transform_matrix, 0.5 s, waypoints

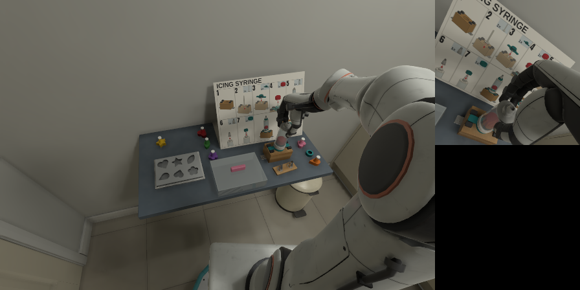R 580 -95 176, 0 1 -100, 99 15 0, 38, tips 21 35 176, 34 94 178, 9 94 178, -14 58 82, -30 59 74. Base. Head 2 50. Camera 19 158 719, 65 2 -76, 3 -100 0
matrix: -0.152 0.988 -0.004 0.580 0.988 0.152 0.015 -0.095 0.015 -0.001 -1.000 0.176; gripper: 0.038; thumb: 0.021 0.035 0.176; index: 0.034 0.094 0.178; middle: 0.009 0.094 0.178; ring: -0.014 0.058 0.082; little: -0.030 0.059 0.074
base: 0.000 0.000 0.000
head: 0.029 0.864

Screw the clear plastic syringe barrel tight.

matrix: 0.204 0.979 -0.001 0.580 0.979 -0.204 0.006 -0.096 0.006 -0.002 -1.000 0.176; gripper: 0.023; thumb: 0.023 0.058 0.170; index: 0.032 0.080 0.175; middle: 0.008 0.084 0.174; ring: -0.015 0.060 0.080; little: -0.030 0.059 0.072
